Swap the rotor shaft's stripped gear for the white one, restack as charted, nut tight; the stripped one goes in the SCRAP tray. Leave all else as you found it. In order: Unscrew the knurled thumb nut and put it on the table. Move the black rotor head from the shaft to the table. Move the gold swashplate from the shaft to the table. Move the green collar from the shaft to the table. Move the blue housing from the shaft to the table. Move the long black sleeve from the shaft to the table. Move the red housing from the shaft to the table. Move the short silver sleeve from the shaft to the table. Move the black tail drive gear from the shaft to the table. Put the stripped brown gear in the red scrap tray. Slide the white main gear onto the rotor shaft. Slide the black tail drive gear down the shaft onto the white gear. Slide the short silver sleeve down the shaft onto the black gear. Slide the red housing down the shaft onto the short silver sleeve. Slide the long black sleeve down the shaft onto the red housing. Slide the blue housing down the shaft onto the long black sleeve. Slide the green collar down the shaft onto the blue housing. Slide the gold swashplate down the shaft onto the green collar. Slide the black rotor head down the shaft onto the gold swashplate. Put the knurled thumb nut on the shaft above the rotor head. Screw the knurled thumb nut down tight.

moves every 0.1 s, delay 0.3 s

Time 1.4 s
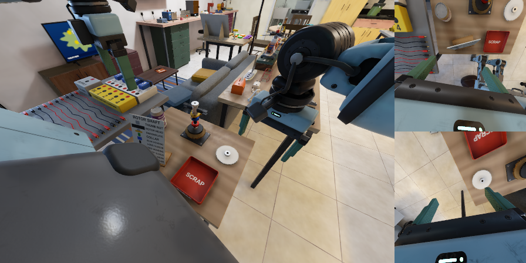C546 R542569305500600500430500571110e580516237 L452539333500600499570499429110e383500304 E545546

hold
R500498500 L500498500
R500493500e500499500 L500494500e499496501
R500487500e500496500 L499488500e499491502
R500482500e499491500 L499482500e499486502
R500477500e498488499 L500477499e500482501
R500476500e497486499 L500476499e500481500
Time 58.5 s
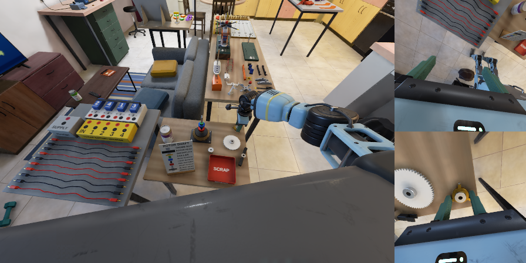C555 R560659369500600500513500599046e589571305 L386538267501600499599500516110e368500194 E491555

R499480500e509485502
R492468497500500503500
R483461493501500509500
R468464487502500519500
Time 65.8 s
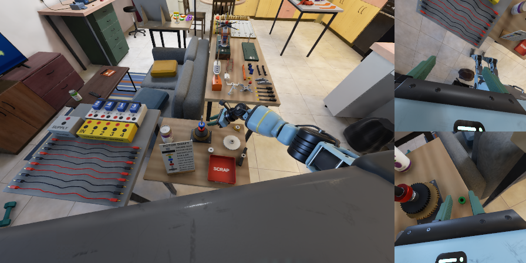C555 R518652377431567527537501593039e588586297 L386538267501600499599500516110e369500194 E491555

R503471460500487500506
R495476464500487500500
R486483471499489501500
R476494484499493501500
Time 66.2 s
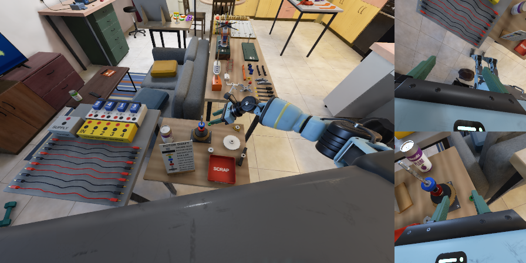C555 R520636366429567520527500596053e604577295 L386539267501600499599500516110e368500194 E491555

R471503496
R472507502
R478507503
R483506502
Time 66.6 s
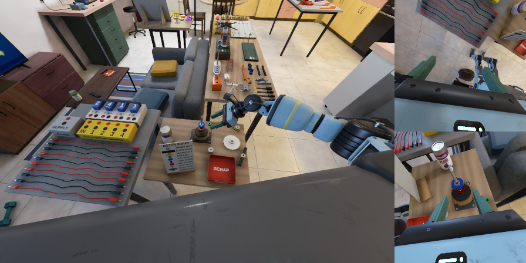C555 R515629354426567510513500599059e608574294 L386538267501600499599500516110e368500194 E491555

R488504502
R493502501
R498501500
hold
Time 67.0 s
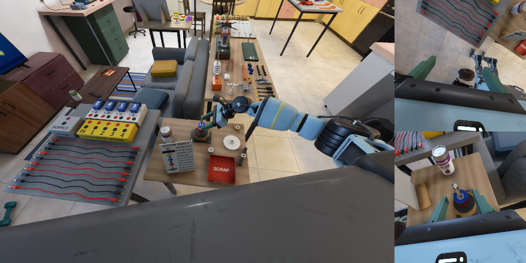C555 R505631355426567509512500599059e600577297 L386538267500600499599500516110e368500194 E491555

hold
hold
R500500500500500500461
hold
hold
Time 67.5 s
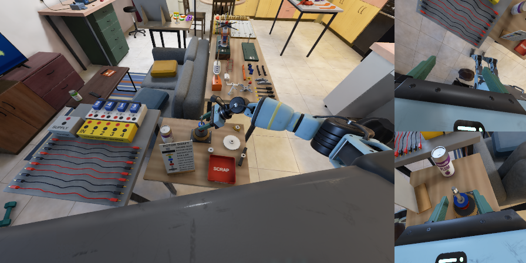C555 R503632355426567509512500599059e599577298 L386538267500600499599500516110e368500194 E491555

hold
hold
hold
hold
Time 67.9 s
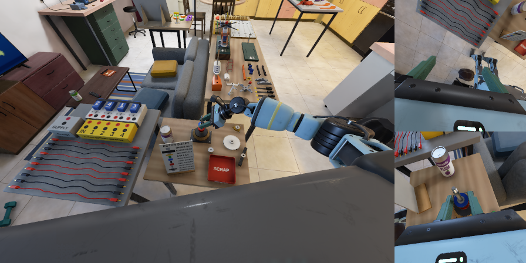C555 R503632355426567509512500599034e599577298 L386538267501600499599500516110e368500194 E491555

hold
R500493500
R500484500
R500474500
R500467500
R500463500e508479505
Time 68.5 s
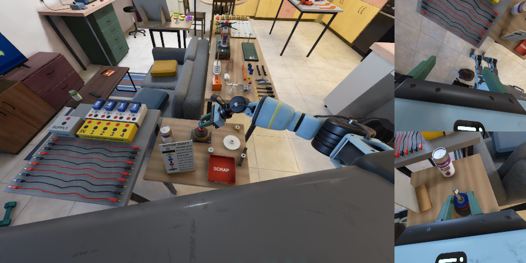C555 R503631355426567509512500599033e599577298 L386538267501600499599500516110e368500194 E491555

R502463499
R512469492500498500500
R523480484500496500500
R529502480500494500500
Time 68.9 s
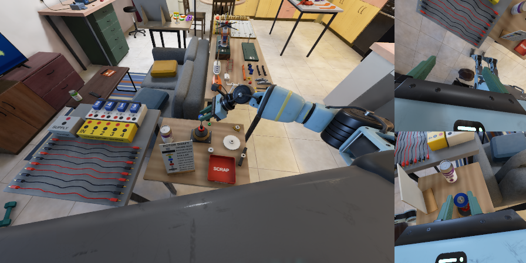C555 R503616355426567509512500599033e602570300 L386538267501600499599500516110e368500194 E491555

R529524480499493500500
R524540482499493500500
R520545485500493500500
R518546487500493500500
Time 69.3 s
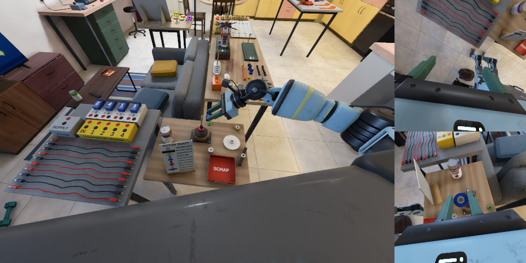C555 R513612349426567504506500600033e611565296 L386539267501600499599500516110e368500194 E491555

R518546488500493500500
R515546489500494500500
R512545491500496500500
R508542495
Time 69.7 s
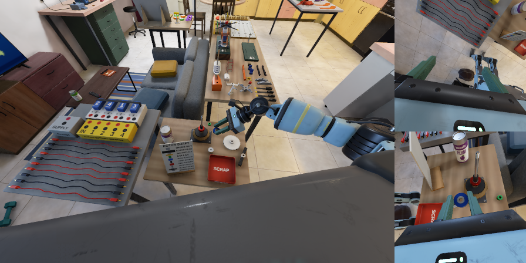C555 R521628343426567497497500600033e614573289 L386539267501600499599500516110e368500194 E491555

R504539497500499499500
R501531499
R500523500e491508501
R500515500
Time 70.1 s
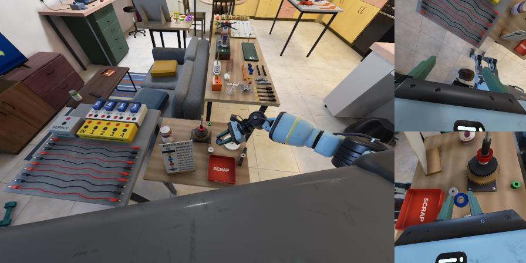C555 R527650339426567492490501600033e612582286 L386539267501600499599500516110e368500194 E491555

R500510501
R500505500
R501504499500500500500
hold
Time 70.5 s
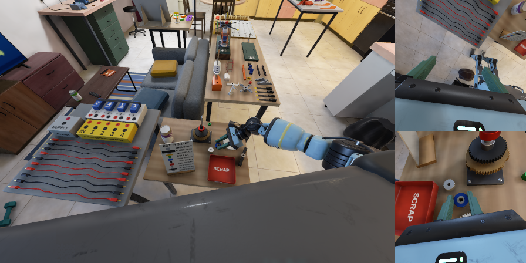C555 R527659339426567492490500599033e607586286 L386538267501600499599500516110e368500194 E491555

hold
R501502499
R501500499500500499522
hold
hold
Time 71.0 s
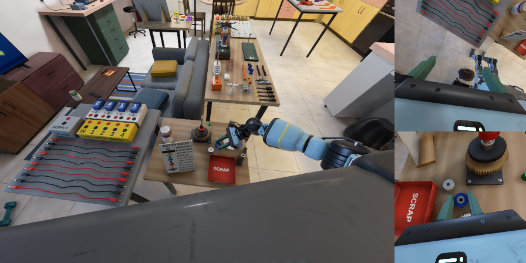C555 R527659339426567492490500599033e607587286 L386538267501600499599500516110e368500194 E491555

hold
R500498500
R501490501
R502481501
